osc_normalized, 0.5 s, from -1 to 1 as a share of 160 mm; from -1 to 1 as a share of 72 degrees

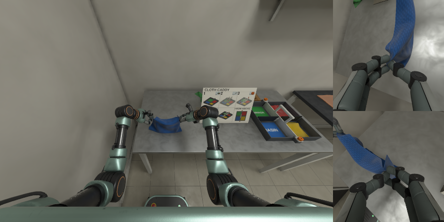R 596 -104 987, 44 46 -77, 66 -75 -8, 0, tips 0 -6 145, 12 4 147, -12 -4 144. L 606 107 980, 43 -46 -77, -89 -12 -43, 0, tips 0 6 146, 12 -5 147, -12 -4 147. Base. Head 0 49. Camera 133 0 1595, 66 0 -75, 0 -100 0

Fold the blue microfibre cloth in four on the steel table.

[-0.245, -0.009, -0.297, 0.044, -0.103, 0.030, 1.00, 0.000, 0.026, -0.017, 0.000, -0.020, -0.009, 0.000, -0.027, -0.013, -0.235, 0.011, -0.280, -0.044, -0.104, -0.026, 1.00, 0.000, 0.000, 0.000, 0.000, 0.000, 0.000, 0.000, 0.000, 0.000, 0.000, 0.000, 0.000, 0.000, 0.000]
